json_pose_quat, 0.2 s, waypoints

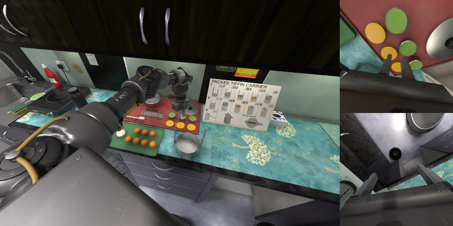R 355 -524 327, 0 0 -100, 0 100 0, 110. L 655 295 73, -6 -14 -99, 94 -35 0, 26. Base. Head 33 44. Camera 120 44 666, 61 39 -69, 54 -84 0
{"right": {"position": [0.355, -0.524, 0.327], "rotation": [0.000, 0.000, -1.000, 0.000], "gripper": 0.110}, "left": {"position": [0.655, 0.295, 0.073], "rotation": [0.044, 0.820, 0.567, -0.064], "gripper": 0.026}, "base": [0.000, 0.000, 0.000], "head": [0.570, 0.768]}

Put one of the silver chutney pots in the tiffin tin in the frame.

{"left": {"position": [0.679, 0.312, 0.073], "rotation": [0.080, 0.742, 0.660, -0.088]}}
